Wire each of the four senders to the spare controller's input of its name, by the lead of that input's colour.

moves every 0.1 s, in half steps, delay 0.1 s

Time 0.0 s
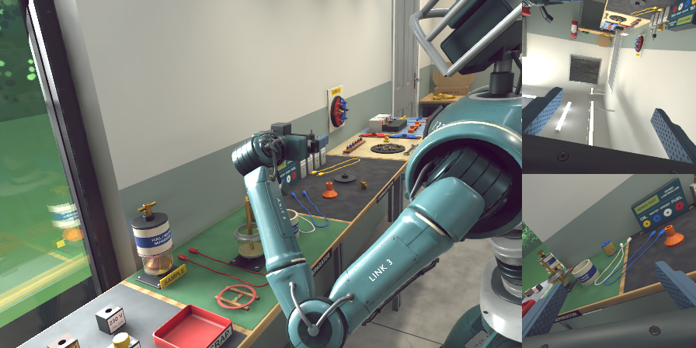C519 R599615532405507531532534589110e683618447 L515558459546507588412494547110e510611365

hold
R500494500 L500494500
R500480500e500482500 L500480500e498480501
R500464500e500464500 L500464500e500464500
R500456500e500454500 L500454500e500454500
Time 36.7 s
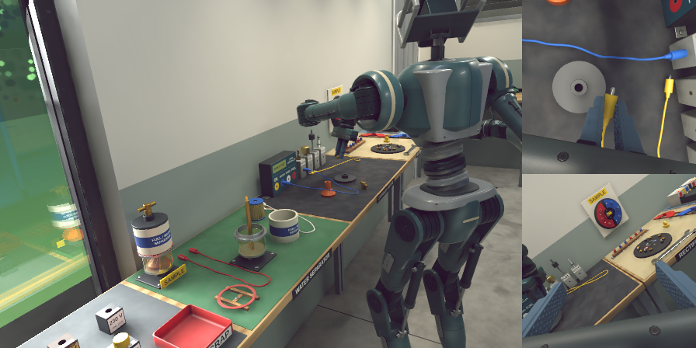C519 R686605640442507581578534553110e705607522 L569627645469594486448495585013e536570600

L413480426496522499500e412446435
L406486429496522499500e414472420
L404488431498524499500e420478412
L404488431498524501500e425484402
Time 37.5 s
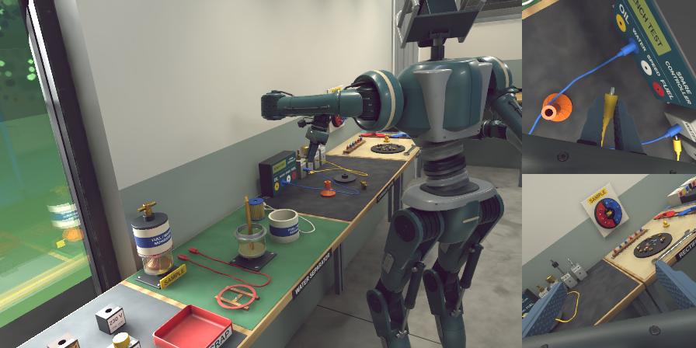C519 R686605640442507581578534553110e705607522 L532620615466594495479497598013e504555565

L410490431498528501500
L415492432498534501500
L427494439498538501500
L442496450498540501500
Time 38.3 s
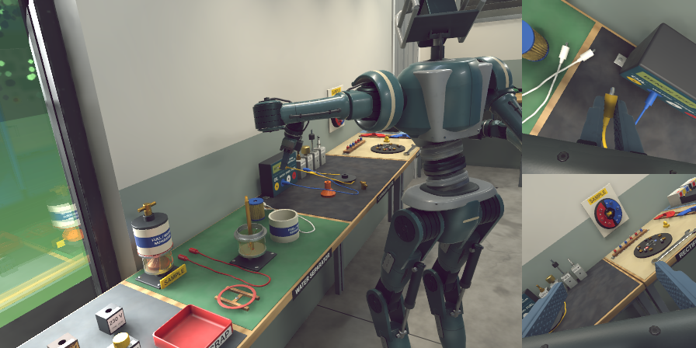C519 R686605640442507581578534553110e705607522 L507618593467594511529499596013e499555519

L497550511498534501500
L502570531498530501500
L505578542500522500500
L508576545500514500500
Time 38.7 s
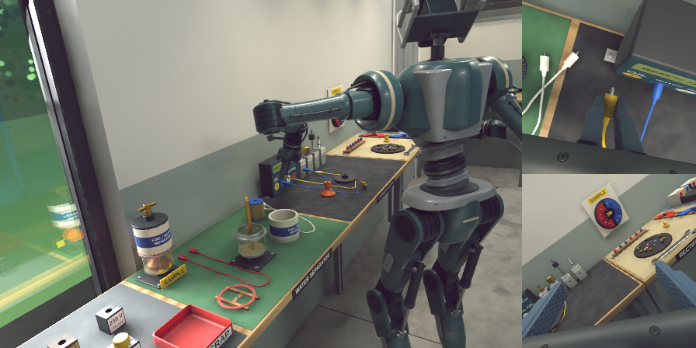C519 R686605640442507581578534553110e705607522 L506630597470594517551500586013e499556518

L508562537500508500500
L506544529
L502524516502502499500
hold
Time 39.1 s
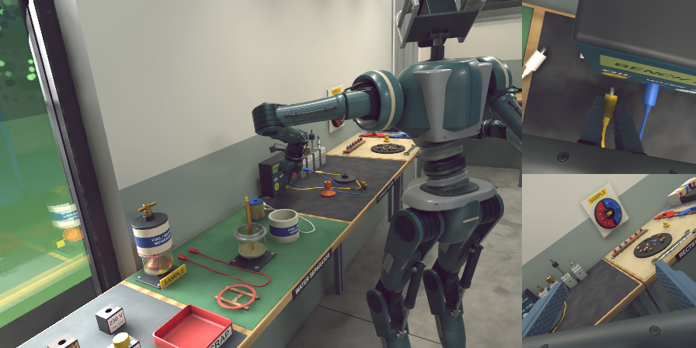C519 R686605640442507581578534553110e705607522 L507642604471594519555500583013e498559530

L500502500
hold
hold
L498498501
L494498502
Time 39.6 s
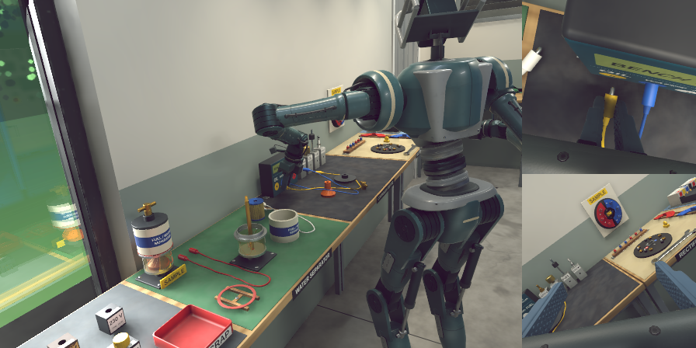C519 R686605640442507581578534553110e705607522 L507642604471594519555500583013e498560531

L488498503498500499500
L488500503
L490500503
L490500503
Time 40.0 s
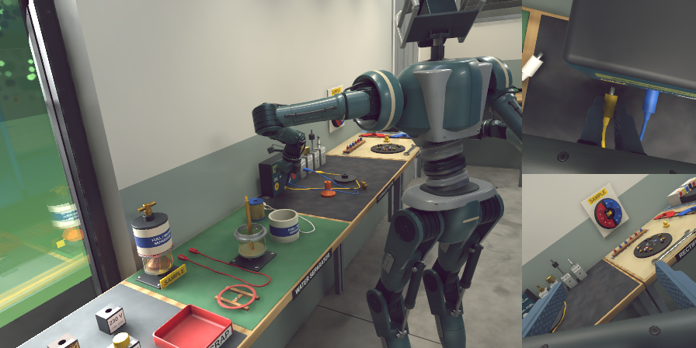C519 R686605640442507581578534553110e705607522 L505642605472594518555500583013e498560531

L489498505
L490498507
L491500507
L490500507
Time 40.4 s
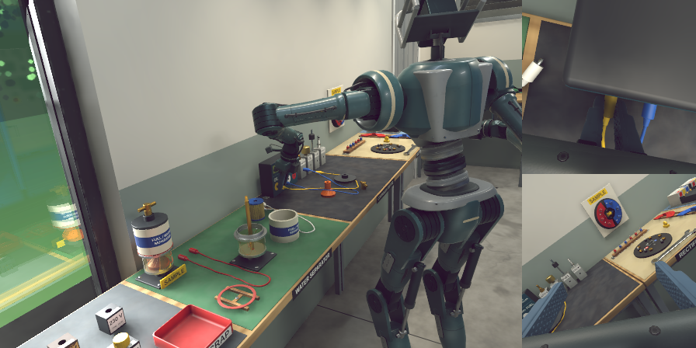C519 R686605640442507581578534553110e705607522 L504642606472594518555500583013e498559531

L486500508
L484502511
L482502511
L481502514
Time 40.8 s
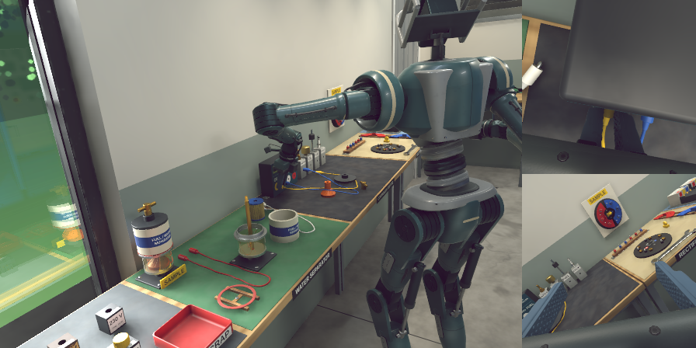C519 R687605640442507581578534553110e705607522 L503642606473595518556500583013e498559531

L481502514
L479502514
L476502517
L497504503500500500500
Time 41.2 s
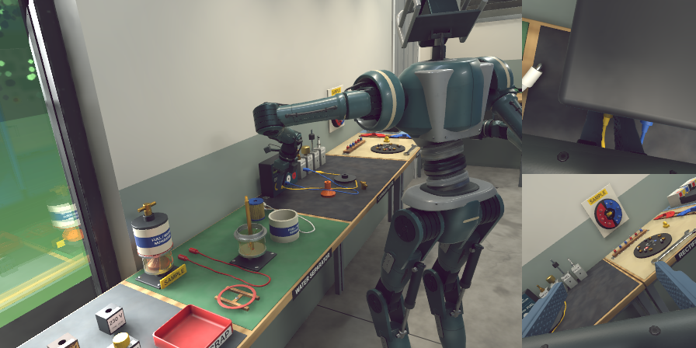C519 R687605639442507581578534553110e705607522 L502642607472594518555500583013e498560532

L497502503
hold
L497502503
hold
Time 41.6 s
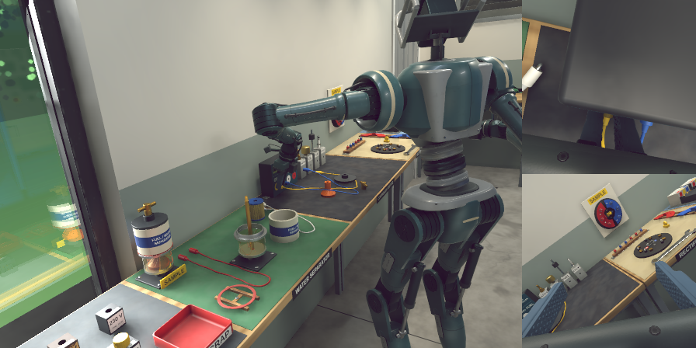C519 R686605640442507581578534553110e705607522 L502642607472594518555501583013e498560532

hold
L500500500
L503500497502502499500
hold
hold
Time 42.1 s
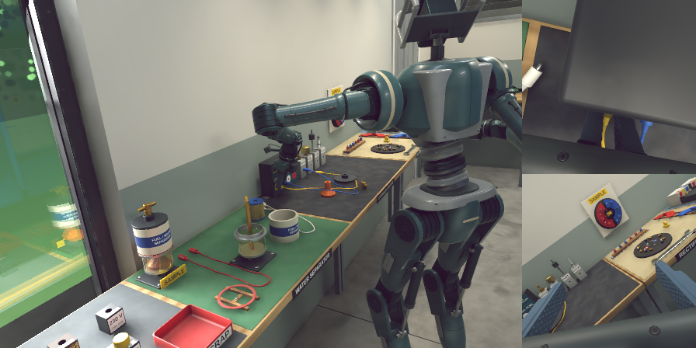C519 R686605640442507581578534553110e705607522 L502642607472594518555500583013e498560531

hold
L500500500
hold
hold
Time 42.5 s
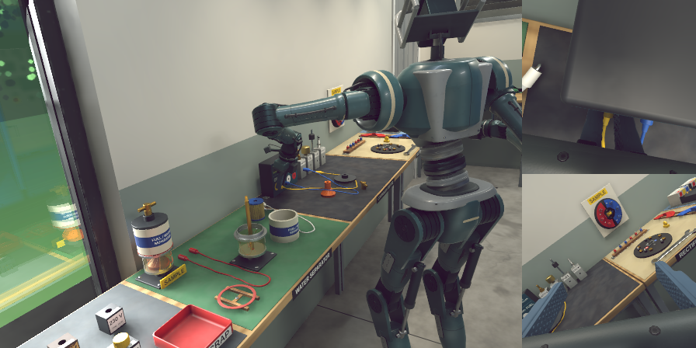C519 R686605640442507581578534553110e705607522 L502642607472594519556500583013e498560531

hold
L502500499500500500519
hold
hold
hold
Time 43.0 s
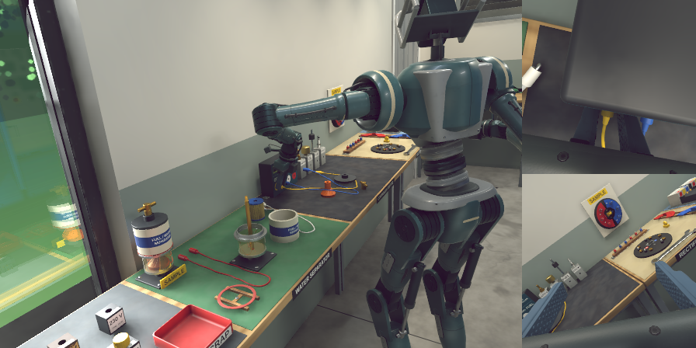C519 R686605640442507581578534553110e705607522 L502642607472594519556500583027e498560531

hold
hold
L502494499
L512480497500498500500
L525462499
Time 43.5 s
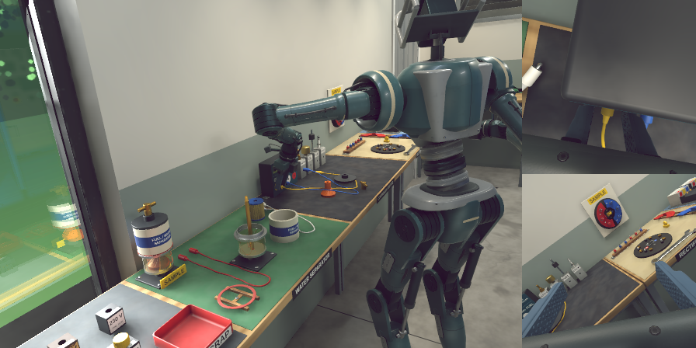C519 R686605640442507581578534553110e705607522 L503641607472594519556500583032e498560531

L538448508498496501500
L550444523498494501500
L562456545500492500500
L570472564501492502500
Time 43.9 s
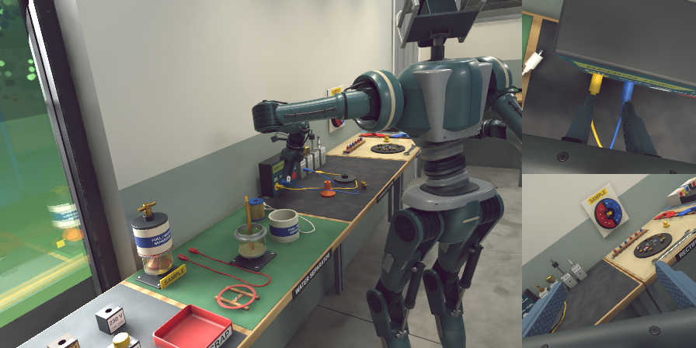C519 R686605640442507581578534553110e705607522 L512631610472594518553500585032e498558533

L573488575501492502500
L572496580500492500500e523504614
L570500580500492500500e534502615
L570500582500494500500
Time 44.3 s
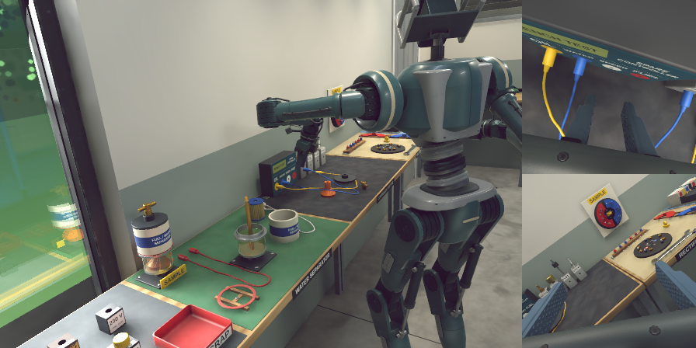C519 R686605640442507581578534553110e705607522 L526628625470594516548500588032e500559554

L570500582500494500500
L570500580500492500500
L570500580500492500500
L567506579500494500500
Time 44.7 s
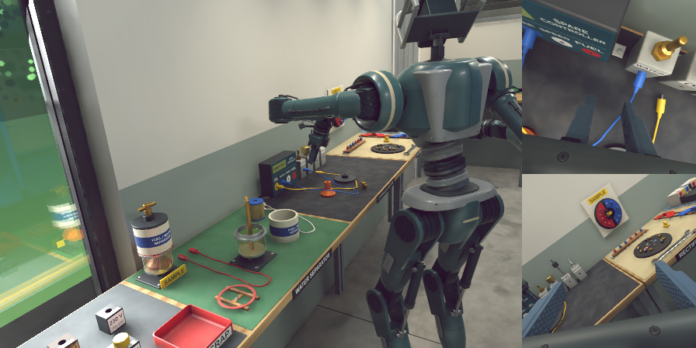C519 R686605640442507581578534553110e705607522 L541628642469594514543501590032e510560576

L561518579502494499500
L547534572502494499500
L526548557502494499500
L511554540
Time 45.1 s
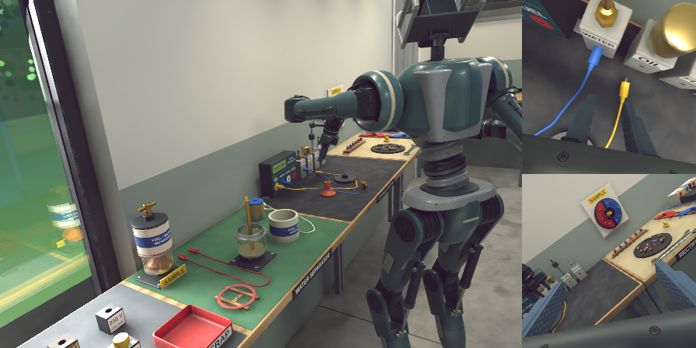C519 R686605640442507581578534553110e705607522 L552633658469594512538501592032e524564592

L501546525
L498530515500500500500
L498512507
hold
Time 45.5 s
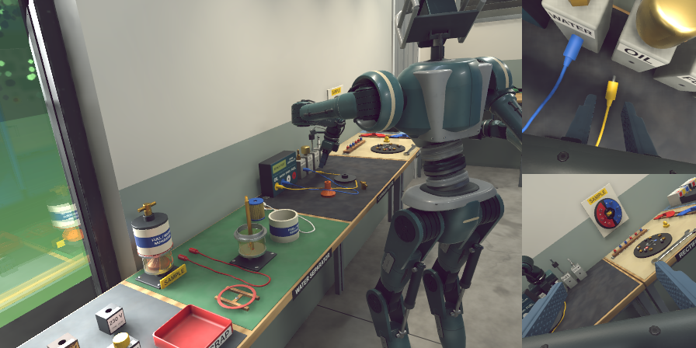C519 R686605640442507581578534553110e705607522 L553641663468594512537501593032e531569596

hold
hold
L493514504502498499500
L486530508502496501500
L484538509
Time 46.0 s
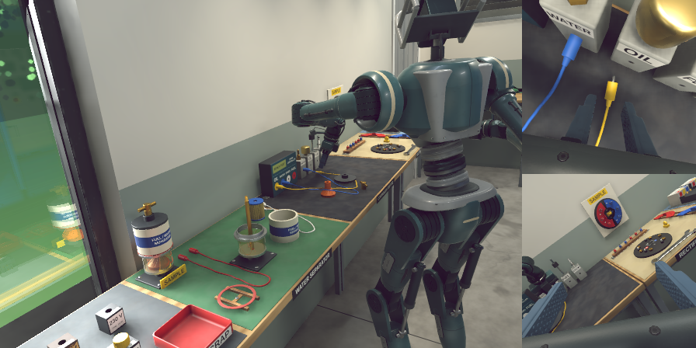C519 R686605640442507581578534553110e705607522 L552642663468594512537500593032e531570596

L486532508500498500500
L489526505
L492518502
L496510501
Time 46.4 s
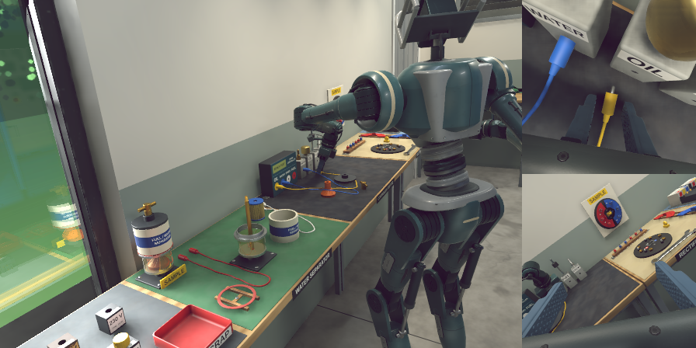C519 R686605640442507581578534553110e705607522 L549649665468594512535500594032e533573596

hold
hold
L500500500502500499468
hold
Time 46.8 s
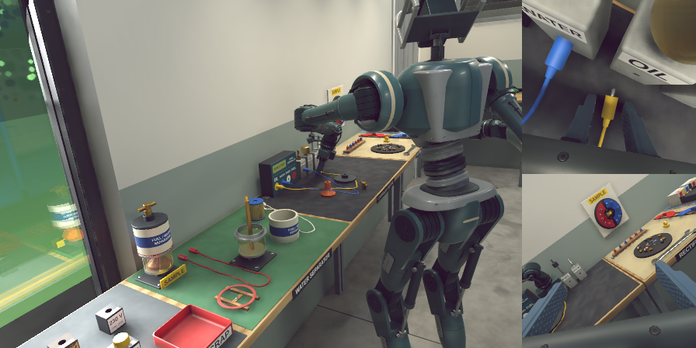C519 R686605640442507581578534553110e705607522 L549650665468594512535500594032e533574596

hold
hold
hold
hold
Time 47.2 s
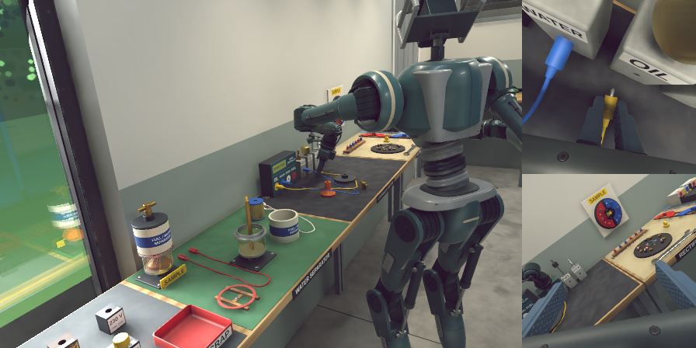C519 R686605640442507581578534553110e705607522 L549650665468594513535499594013e532574596

hold
L502492499500504500500
L502482501500510500500
L503472503500516500500
L503468503500520500500
L504472505500522500500
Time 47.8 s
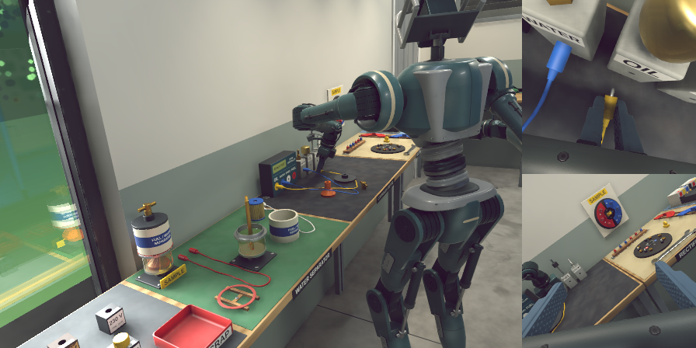C519 R686605640442507581578534553110e705607522 L549647665469594515541499591013e531572596

L502482508498520501500
L499490511498516501500
L496496509500510500500
L495498505
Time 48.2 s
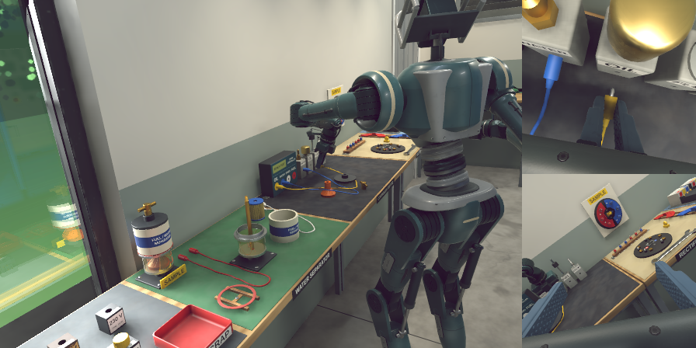C519 R686605640442507581578534553110e705607522 L550643667471594518553500585013e529569595

hold
hold
hold
L498500501500502500500
L494500502
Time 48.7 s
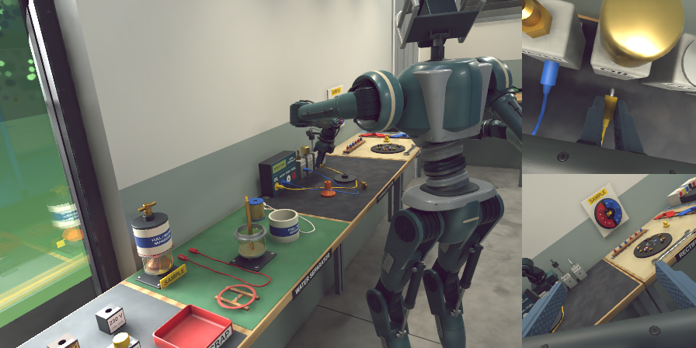C519 R686605640442507581578534553110e705607522 L549642667471594519555500584013e529569595

L490500503
L488500503
L488500503
L489498505
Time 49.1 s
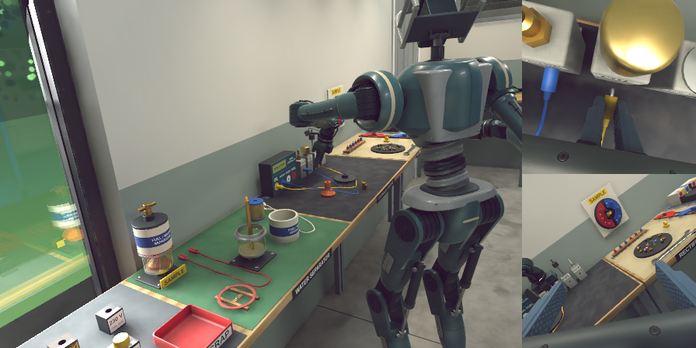C519 R686605640442507581578534553110e705607522 L547642668472594519556500583013e528569595

L489498505
L490500507
L490500507
L490502507
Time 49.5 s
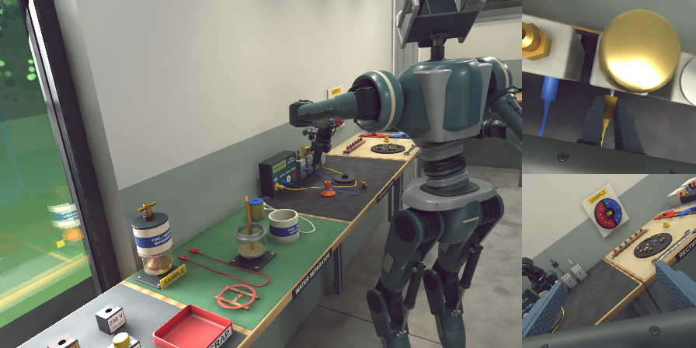C519 R686605640442507581578534553110e705607522 L545642669472594519556500583013e528569594

L488502508
L486502508
L484502511
L481502514501500502500
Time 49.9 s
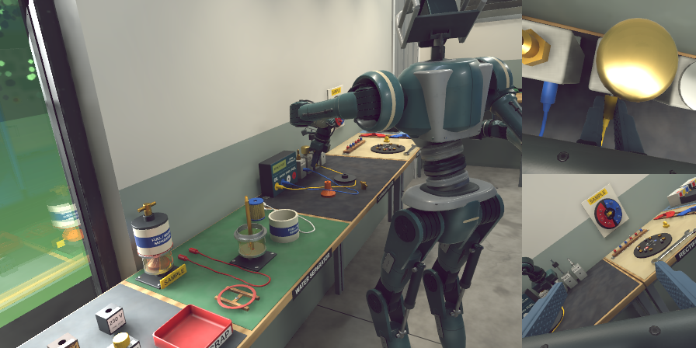C519 R686605640442507581578534553110e705607522 L545642669472594519556500583013e529569595

L477502515
L475502515
L477502515
L472502518
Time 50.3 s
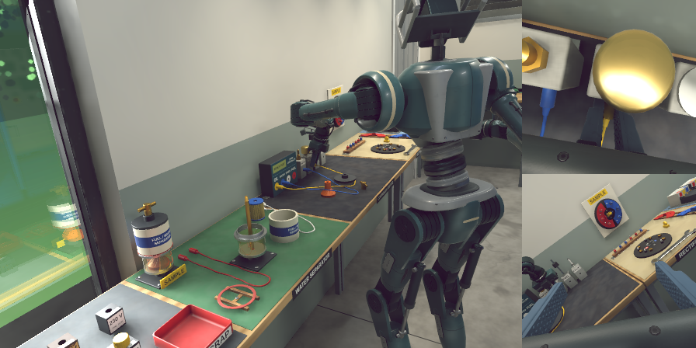C519 R687605639442507581578534553110e705607522 L544642670473595518556500583013e529569595

L497504503500500500500
L497504503502500501500
hold
hold
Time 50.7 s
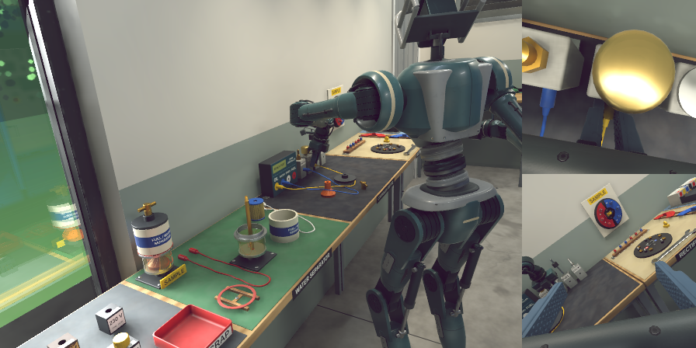C519 R686605640442507581578534553110e705607522 L544642670473595518556500583013e529569595

hold
hold
L500502500503500503500
L503502497
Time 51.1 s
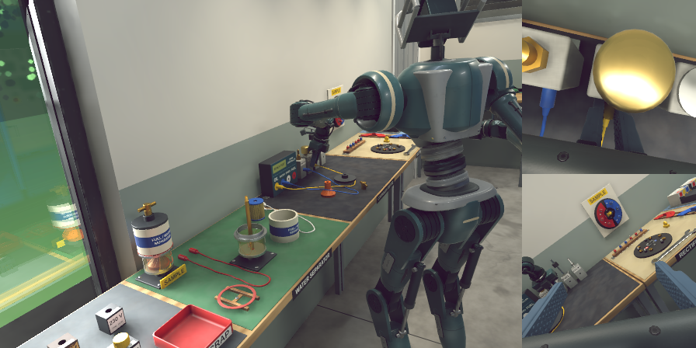C519 R686605640442507581578534553110e705607522 L544642670473594518556500583013e529569595

hold
hold
hold
L503502497499500498518
hold
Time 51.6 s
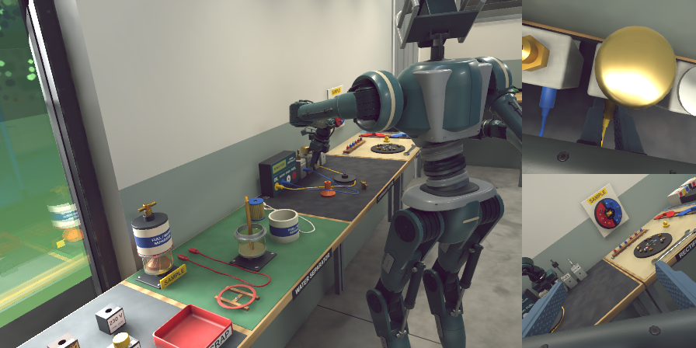C519 R686605640442507581578534553110e705607522 L544642670471594520556500583013e529569595

hold
hold
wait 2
L505492495
L514478484500502500500
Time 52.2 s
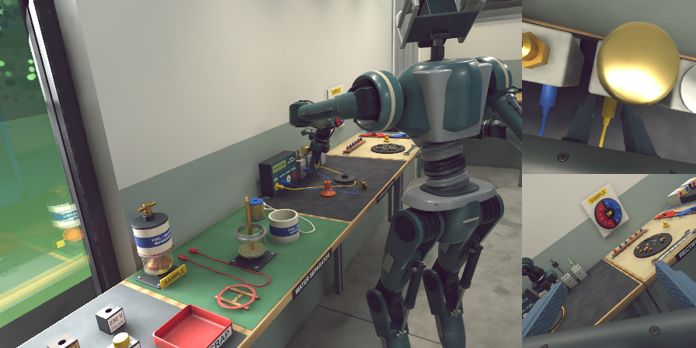C519 R686605640442507581578534553110e705607522 L544642670472594519556499583031e528569594

L520460467500506500500
L523446448498508501500
L509446429498510501500
L486456413500512500500
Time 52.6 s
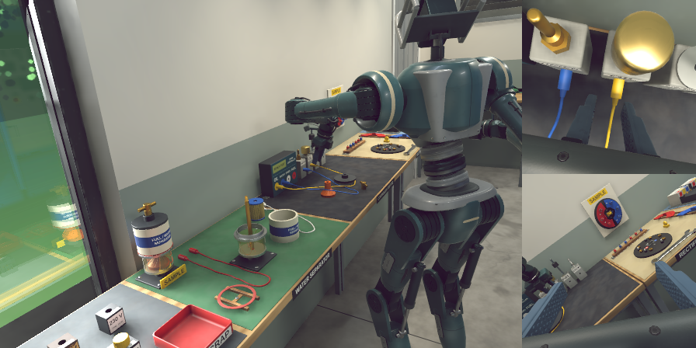C519 R686605640442507581578534553110e705607522 L548635663472594520559500581031e524565591

L459472403500514500500
L442486402498514499500
L432496405498512499500
L429500408500512500500
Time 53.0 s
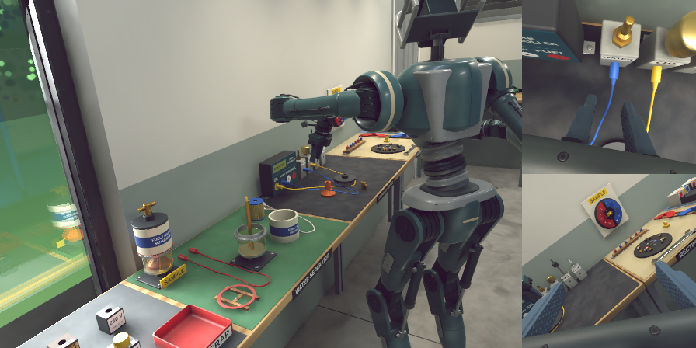C519 R686605640442507581578534553110e705607522 L541628645474594523566500575031e510560575

L429502408500512500500
L429502408498512501500
L431500407498512501500
L431500409498512501500
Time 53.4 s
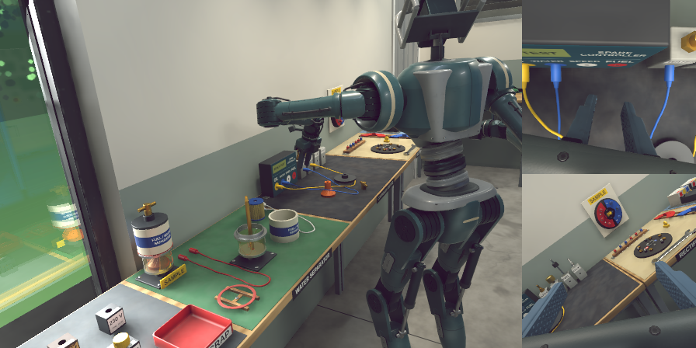C519 R686605640441507581578534553110e705607522 L527628625477594525572500569031e499558551

L431500409499512498500
L431502409499512498500
L429500410498512501500
L429500410498514501500
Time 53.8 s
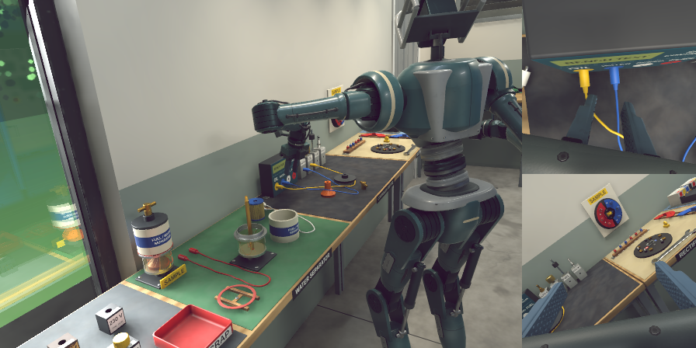C519 R686605640441507581578534553110e705607522 L512628606480594527578499562031e498557523

L428508414500514500500
L427522425500512500500
L430538443498510501500e523498450
L437550466498508501500e510502483
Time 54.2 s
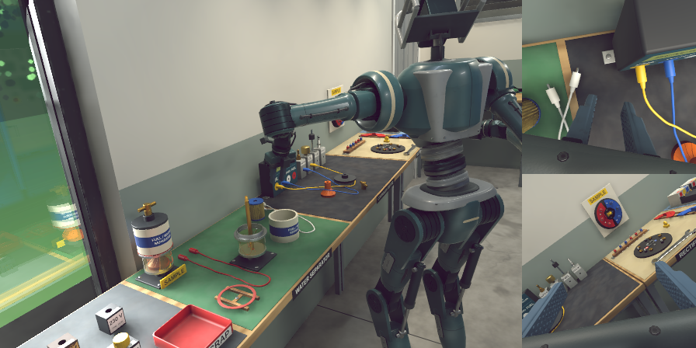C519 R686605640442507581578534553110e705607522 L498630588482594528584500555031e505555501

L450552483500506500500e499504504
L465540495500504500500
L481526497
L492510500
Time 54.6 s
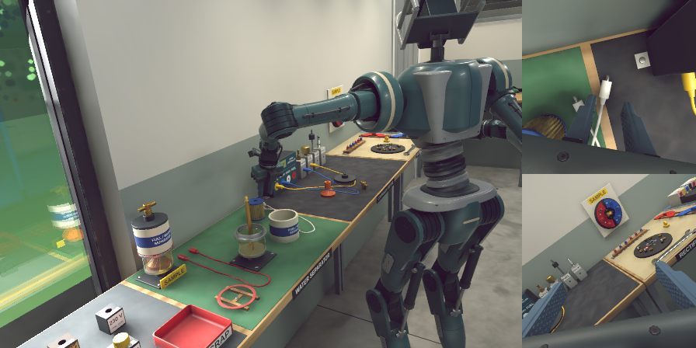C519 R686605640442507581578534553110e705608522 L487640583483594529586500551031e505556500

hold
hold
L497516505
L494530510502498501500
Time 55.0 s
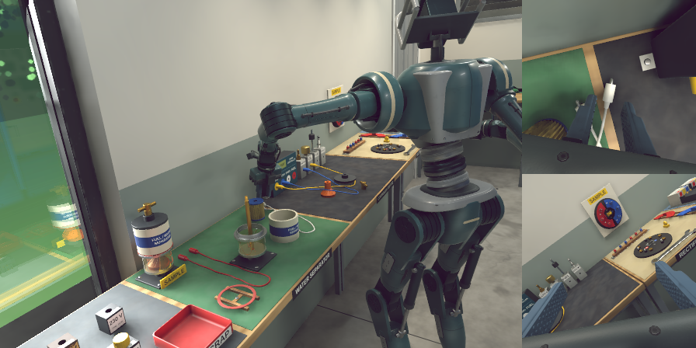C519 R686605640442507581578534553110e705608522 L486641583483594529586500550031e505556501

L494536510
L494532510
L496526507500498500500
L495518505
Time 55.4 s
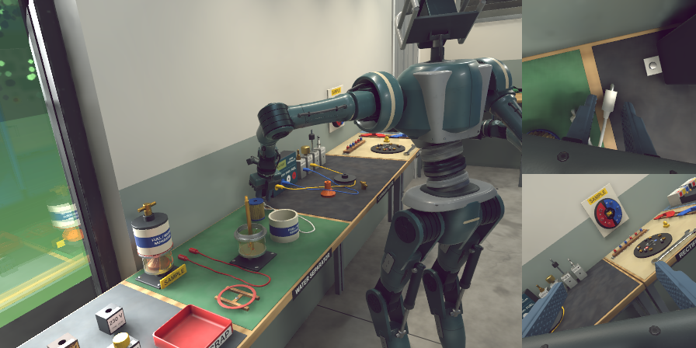C519 R686605640442507581578534553110e705608522 L485648585482594529586500551031e503557505

L499510504
hold
L500500500
L500500500500500500468
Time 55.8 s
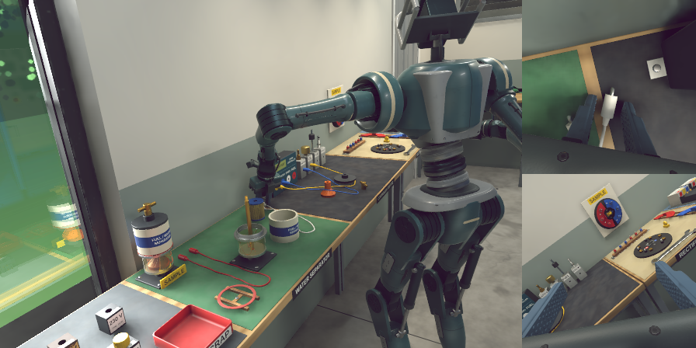C519 R686605640442507581578534553110e705608522 L484650586482594529585500552031e502557508

hold
hold
hold
hold
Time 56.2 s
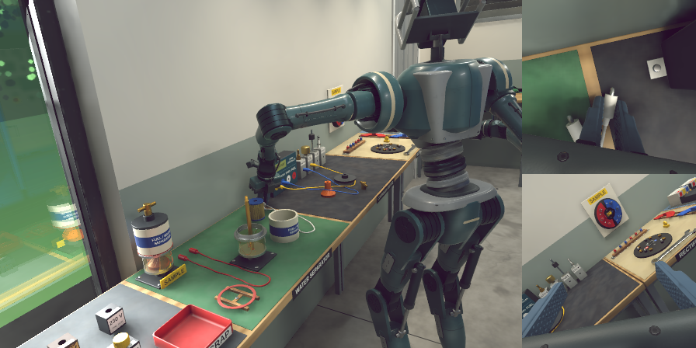C519 R686605640442507581578534553110e705608522 L484650586482594529585500552014e502557508

hold
L500496500
L509482502500498500500
L522464504500496500500
L537442506500492500500
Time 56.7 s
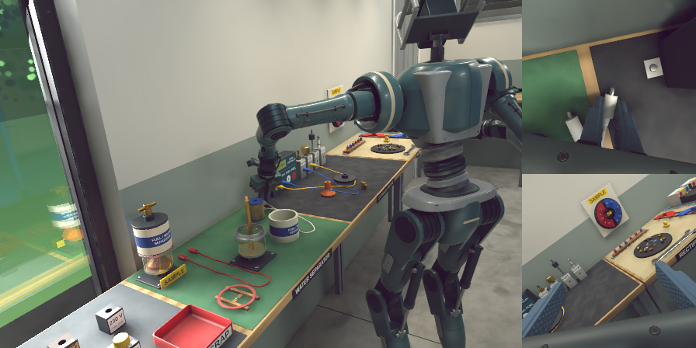C519 R686605640442507581578534553110e705608522 L485648586482594529585500553013e502557507

L547426512500490500500
L558420521500488500500
L568422535500486500500
L575438552500484500500
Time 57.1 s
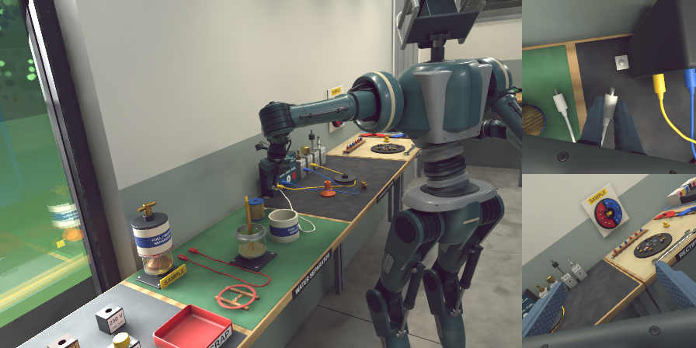C519 R686605640442507581578534553110e705608522 L496633589480594528581500559013e504556503

L575460568500482500500e471504583
Re496496499 L570490580500482500500e470500616
L563512586500480500500
L552532583500480500500
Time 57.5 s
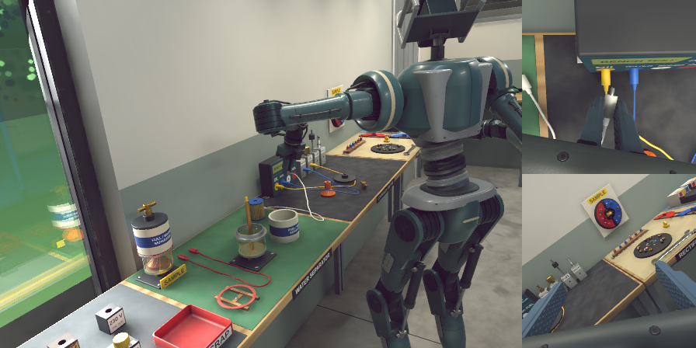C519 R686605640442507581578534553110e705607522 L511626604476594525573500569013e499556519

L544550577499478498500
L531558568500478500500
L522558556500480500500
L513546540502484499500
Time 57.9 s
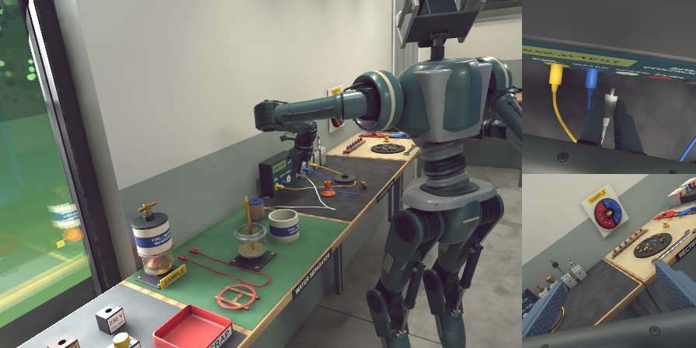C519 R686605640442507581578534553110e705607522 L519636620473594520561501579013e498560545

L509532526502488499500
L504516513
L501506504
hold
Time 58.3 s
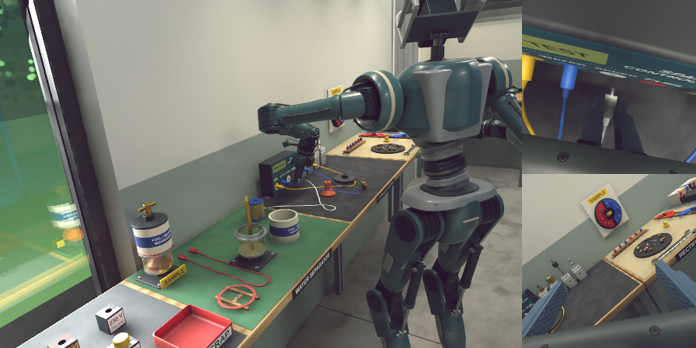C519 R686605640442507581578534553110e705607522 L521642625471594519555500583013e501563554

hold
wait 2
L496498501
L490498503
L488500503
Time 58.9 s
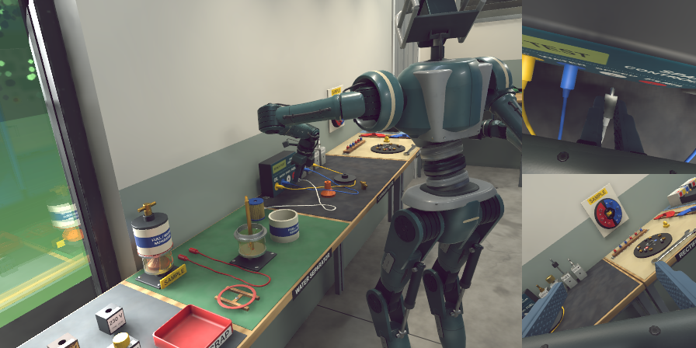C519 R686605640442507581578534553110e705607522 L521642624471594519555500583013e501563554

L488500503
L490500503
L488500503
L489500505
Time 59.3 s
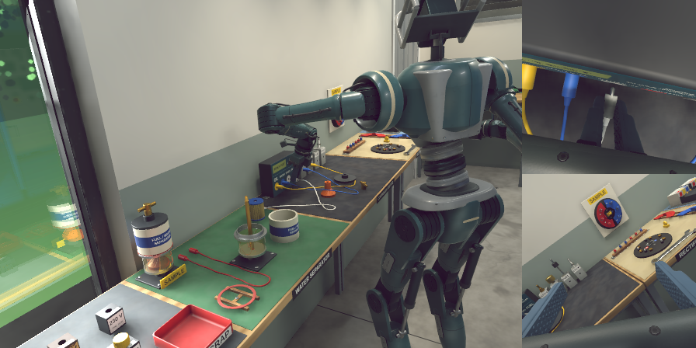C519 R686605640442507581578534553110e705607522 L518642625471594519555500583013e500563554

L491500507
L489500505
L488500508
L486500508
